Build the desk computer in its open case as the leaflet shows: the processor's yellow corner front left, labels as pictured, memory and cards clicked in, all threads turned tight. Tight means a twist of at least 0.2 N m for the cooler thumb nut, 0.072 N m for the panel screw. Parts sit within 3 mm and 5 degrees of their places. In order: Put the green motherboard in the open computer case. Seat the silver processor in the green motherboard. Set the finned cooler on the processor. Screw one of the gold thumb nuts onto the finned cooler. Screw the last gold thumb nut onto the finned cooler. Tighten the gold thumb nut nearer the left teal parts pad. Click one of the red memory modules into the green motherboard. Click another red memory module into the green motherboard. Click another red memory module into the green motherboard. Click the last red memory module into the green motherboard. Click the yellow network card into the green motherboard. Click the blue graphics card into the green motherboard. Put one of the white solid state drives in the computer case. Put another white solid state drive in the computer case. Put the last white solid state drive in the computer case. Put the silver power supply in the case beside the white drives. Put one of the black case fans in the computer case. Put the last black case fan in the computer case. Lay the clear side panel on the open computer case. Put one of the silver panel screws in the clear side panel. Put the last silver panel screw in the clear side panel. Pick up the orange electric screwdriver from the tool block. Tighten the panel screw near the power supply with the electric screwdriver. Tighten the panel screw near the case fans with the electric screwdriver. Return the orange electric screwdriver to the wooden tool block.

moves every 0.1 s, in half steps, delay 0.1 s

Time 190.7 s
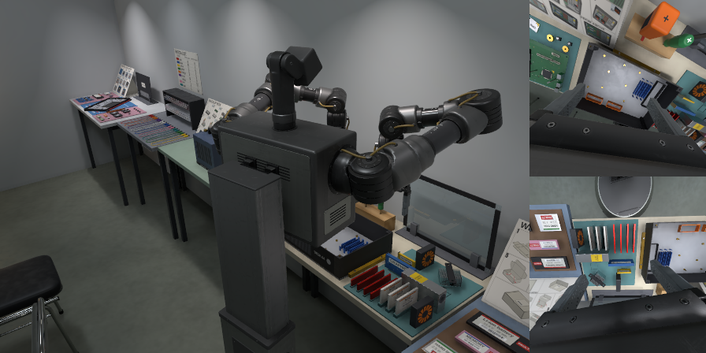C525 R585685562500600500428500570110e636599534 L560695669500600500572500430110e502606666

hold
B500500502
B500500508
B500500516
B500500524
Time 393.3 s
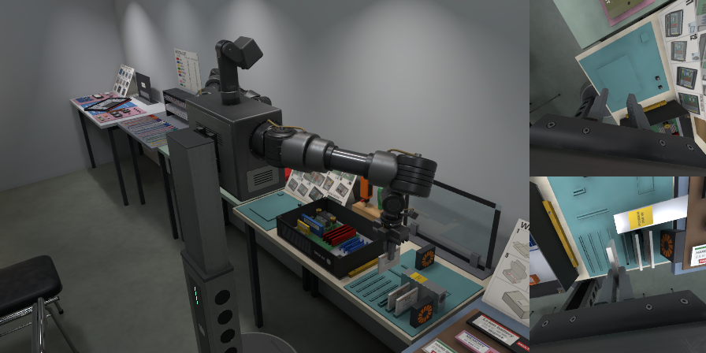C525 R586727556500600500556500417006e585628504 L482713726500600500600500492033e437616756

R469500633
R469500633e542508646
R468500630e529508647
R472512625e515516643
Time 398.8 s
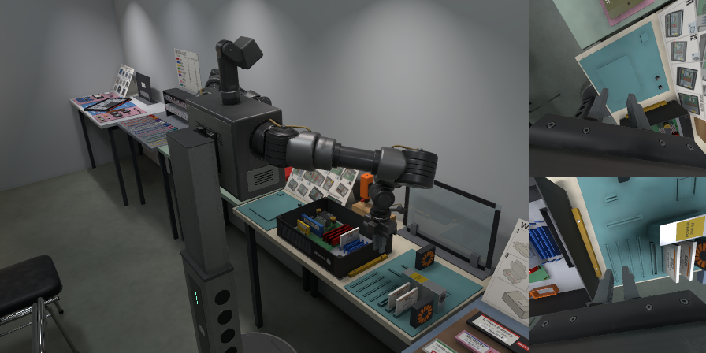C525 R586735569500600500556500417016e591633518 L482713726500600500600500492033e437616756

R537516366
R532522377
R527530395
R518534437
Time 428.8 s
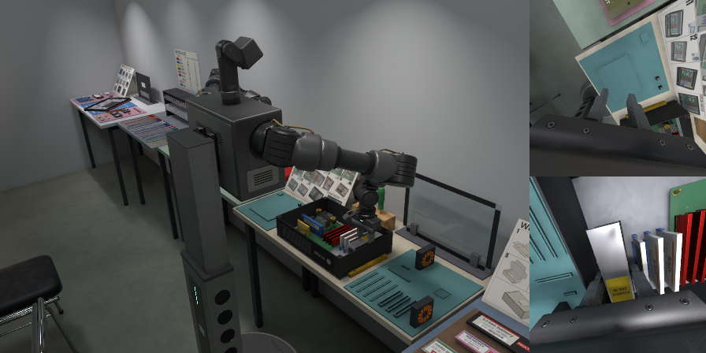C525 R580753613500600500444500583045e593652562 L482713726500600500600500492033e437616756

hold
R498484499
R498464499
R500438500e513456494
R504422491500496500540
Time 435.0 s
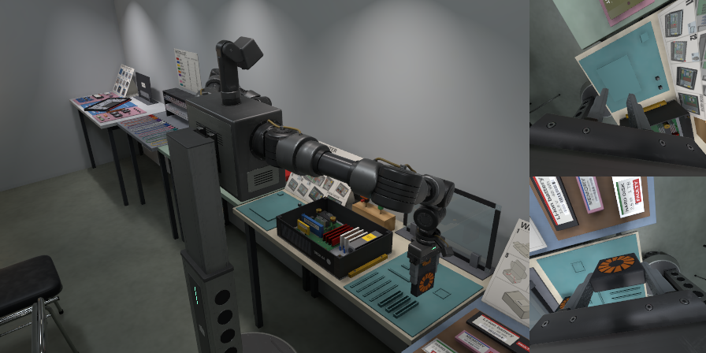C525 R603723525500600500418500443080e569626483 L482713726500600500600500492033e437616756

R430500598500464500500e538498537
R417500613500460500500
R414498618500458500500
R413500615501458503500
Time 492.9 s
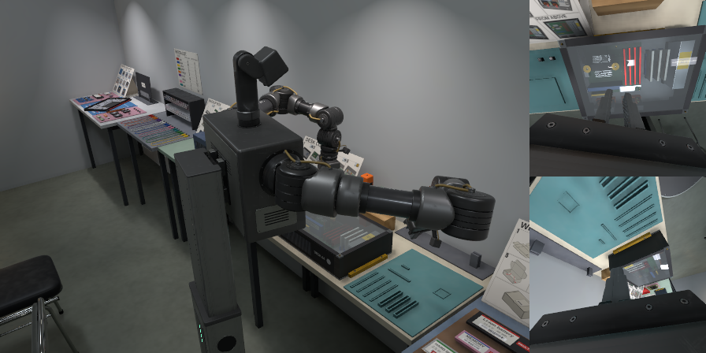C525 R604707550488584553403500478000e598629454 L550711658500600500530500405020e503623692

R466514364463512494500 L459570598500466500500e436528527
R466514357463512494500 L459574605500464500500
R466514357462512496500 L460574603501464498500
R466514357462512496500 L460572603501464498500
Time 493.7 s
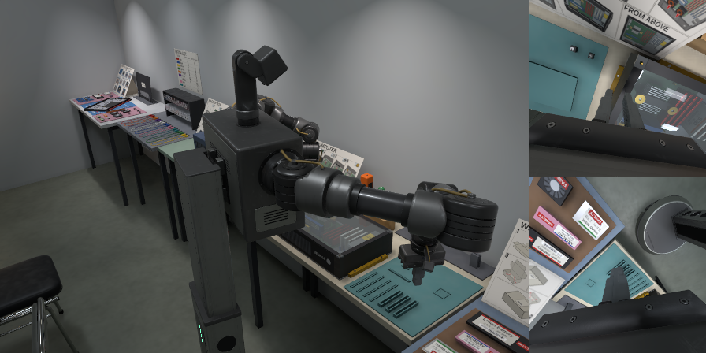C525 R591712498499599510400500493000e589622435 L534738695500600499570500429020e484635698

R491502463488504499500 L461574601503464499500
R499500487 L466568595501466498500
R499502497 L472554575500474500500
L481536550500482500500
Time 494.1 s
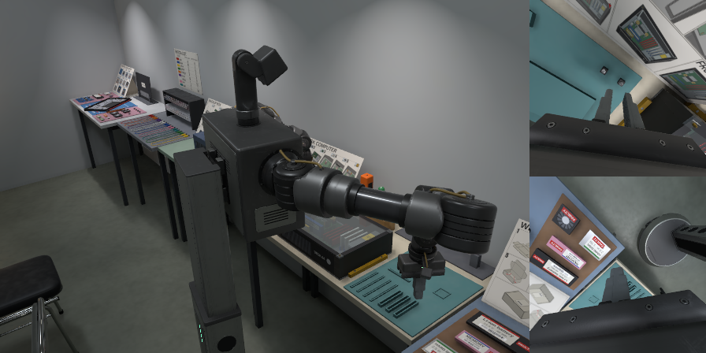C525 R589713488500600501400500496000e587621432 L525755718500600500587500451020e484646695

L494518523
L498506506501496498500
hold
hold
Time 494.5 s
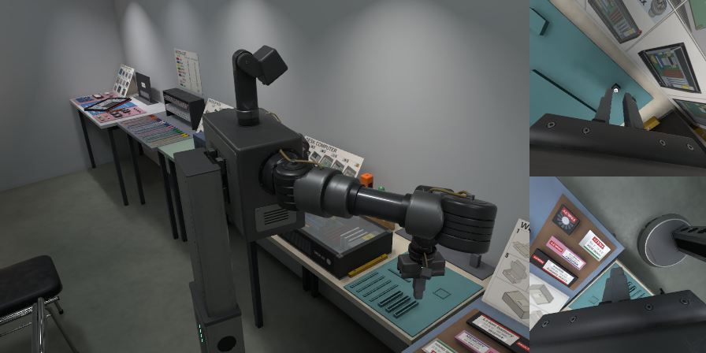C525 R589713488500600500400500496000e587621432 L523758723500600500590500456020e485649694

hold
hold
hold
R500500500 L501498498
R499498502
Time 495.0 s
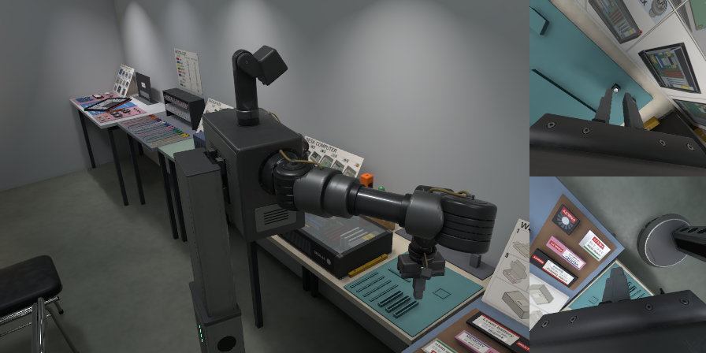C525 R589713488500600500400500496000e587621432 L524758723500600500590500456020e485648694

hold
hold
hold
L498506503
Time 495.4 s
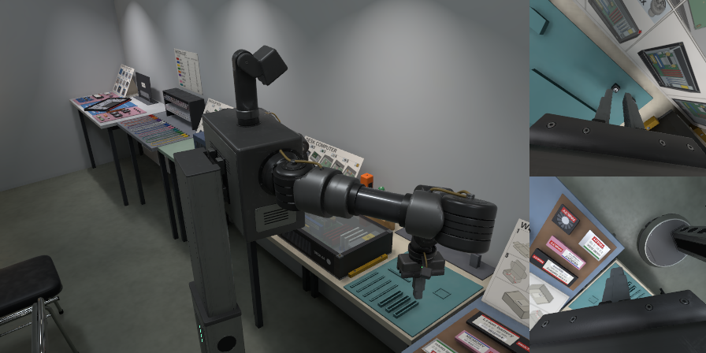C525 R589713488500600500400500496000e587621432 L524758722500600500590500456020e485648694

L494514508
L496520507
L498522503
L500518500
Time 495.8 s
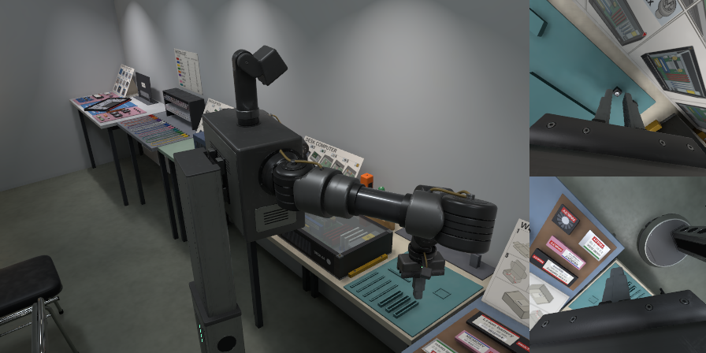C525 R589713488500600500400500496000e587621432 L523761723500600500590500456020e486650694

L500512500
L500504500502500501500
hold
hold
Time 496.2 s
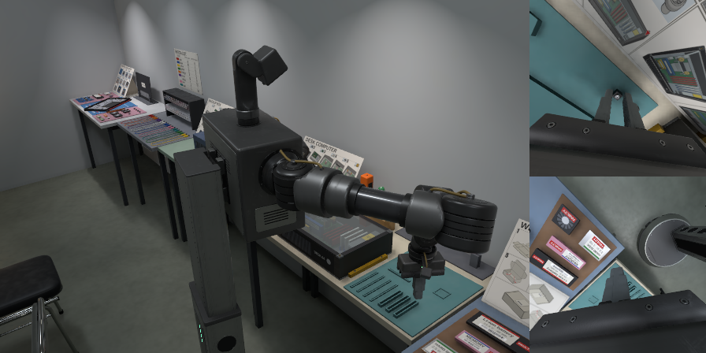C525 R589713488500600500400500496000e587621432 L523763723500600500590500456020e488653692

L498500499500500500480
hold
hold
L500500500
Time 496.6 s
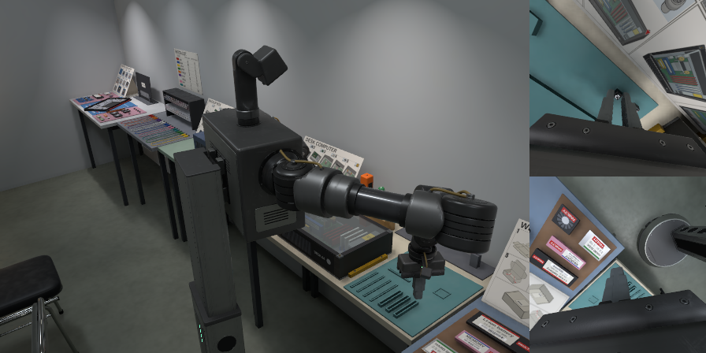C525 R589713488500600500400500496000e587621432 L523763723500600500590500456008e487653692

hold
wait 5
L499500502
hold
hold
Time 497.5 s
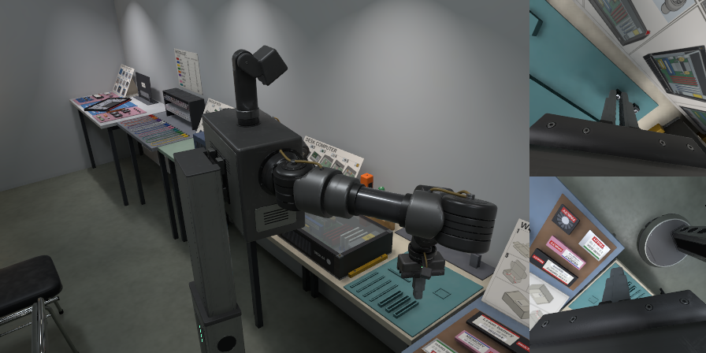C525 R589713488500600500400500496000e587621432 L523763724500600500590500456008e488653692

hold
L500462500
L500424500
L500404500e463428530
L498404499e467432524
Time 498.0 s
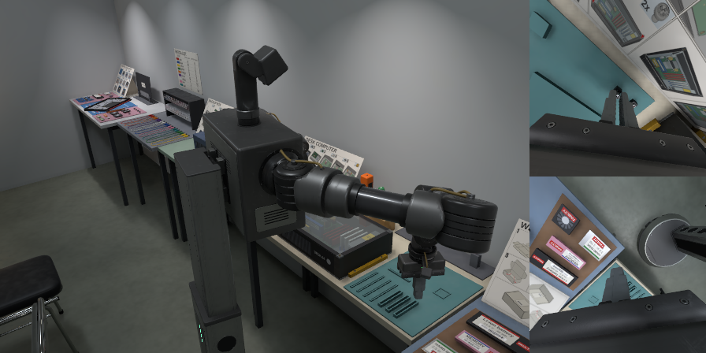C525 R589713488500600500400500496000e587621432 L523754724500600501590500456008e482643697

L498404499e472436520
L500412500e469450513
L500444500e483470508
R500500500 L500478500
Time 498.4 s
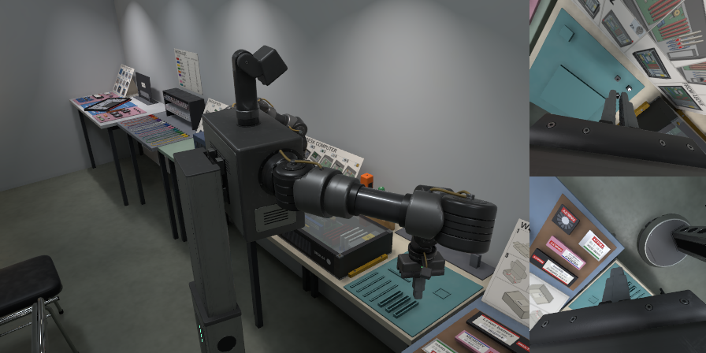C525 R589713488500600500400500496000e587621432 L523737724500600501590500456008e477634699

hold
hold
hold
L492500480500508500500
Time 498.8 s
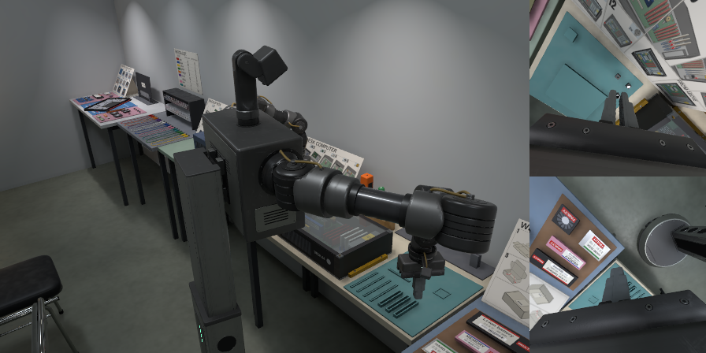C525 R589713488500600500400500496000e587621432 L523734724500600500590500456008e476633700

L479500455500516500500
L464500421500528500500
L454500392498538499500
L448502376498546499500
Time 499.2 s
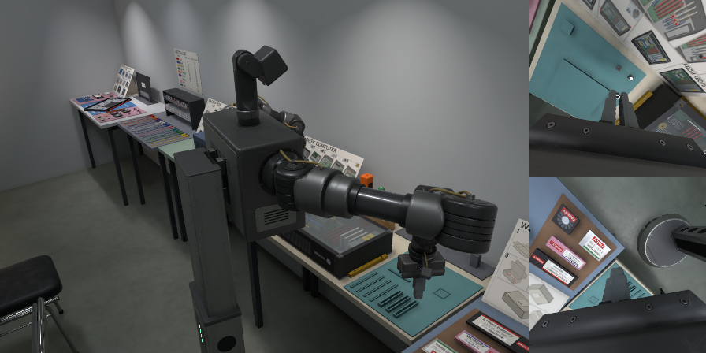C525 R589713488500600500400500496000e587621432 L518734712500600501582501443008e466632701

L446502372498548499500
L444502371499548502500
L446502372499546502500e483498501
L447502374499546502500
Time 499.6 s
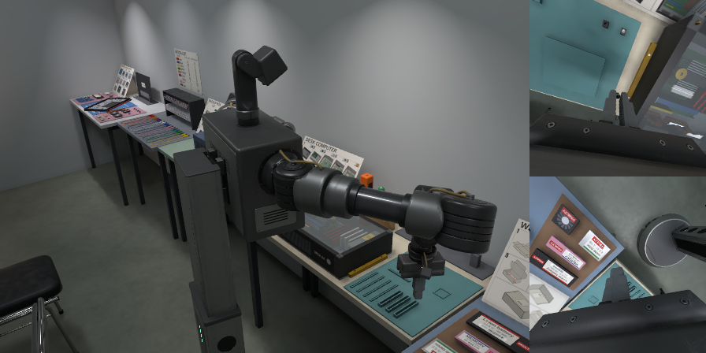C525 R589713488500600500400500496000e587621432 L507735687500600501560501420008e458632701

L448502379497544501500
L458502405497536501500
L471502435498524499500
L488500468500512500500
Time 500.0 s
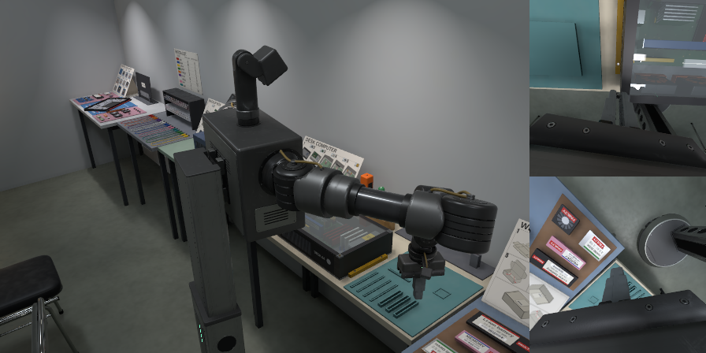C525 R589713488500600500400500496000e587621432 L498735665500600500535500406008e460634701

L495500489
hold
hold
L500500500
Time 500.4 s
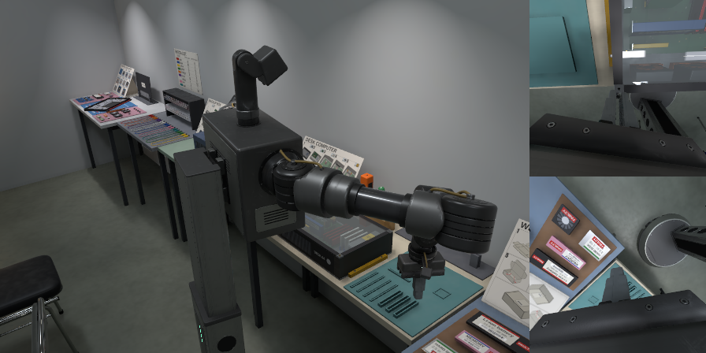C525 R589713488500600500400500496000e587621432 L497735662500600500532500405008e461634701

L501506498
L502516497
L504520498
L503518499
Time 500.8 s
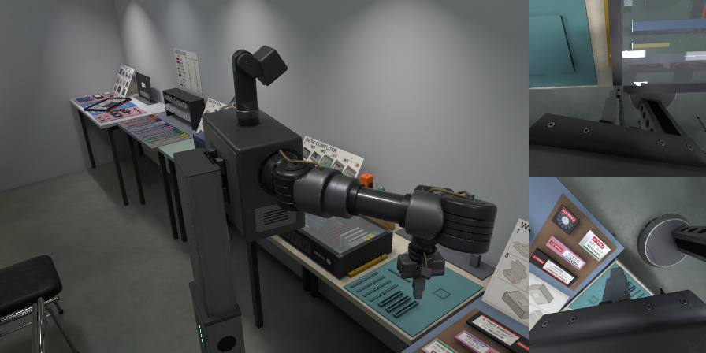C525 R589713488500600500400500496000e587621432 L497737662500600500532500405008e462636701

L500514500
L498510499
L500508500
L500506500
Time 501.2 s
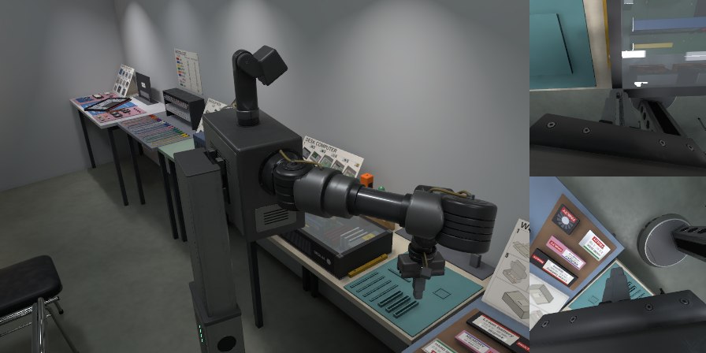C525 R589713488500600500400500496000e587621432 L497740662500600500532500405008e462637700

L500504500
hold
hold
hold
L500502500
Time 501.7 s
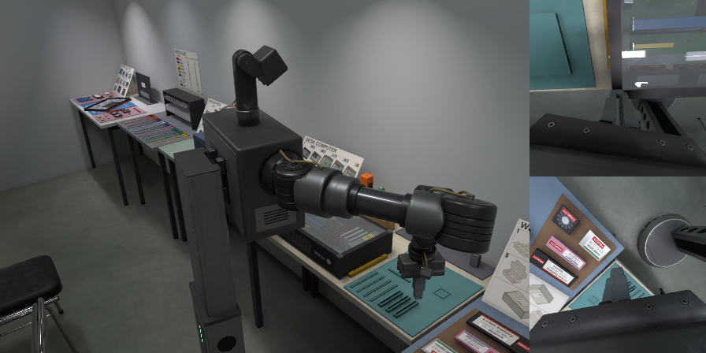C525 R589713488500600500400500496000e587621432 L497740662500600500532500405008e463637700

L500504500
hold
hold
hold
